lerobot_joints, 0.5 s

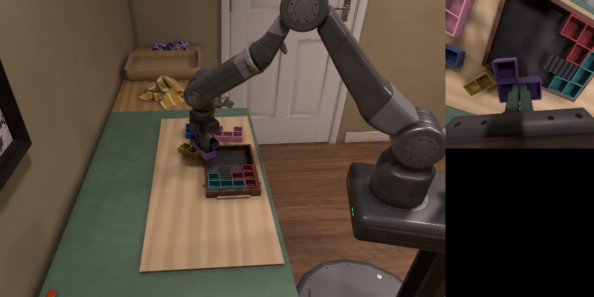R joints 3 53 73 0 54 133, 633 -95 88, 0 1 -100, -69 72 0, 2. Torso joints 486. Base. Camera 394 816 746, 16 -80 -57, -98 -20 0
{"j1.pos": 3.1, "j2.pos": 53.0, "j3.pos": 73.0, "j4.pos": 0.4, "j5.pos": 53.9, "j6.pos": 132.9, "grip.pos": 2, "t1.pos": 486.3, "forward.pos": 0.0, "left.pos": 0.0, "turn_left.pos": 0.0}

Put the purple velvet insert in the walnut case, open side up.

{"j1.pos": 7.7, "j2.pos": 54.5, "j3.pos": 73.9, "j4.pos": 0.0, "j5.pos": 51.6, "j6.pos": 156.2, "grip.pos": 0, "t1.pos": 486.4, "forward.pos": 0.0, "left.pos": 0.1, "turn_left.pos": 0.0}
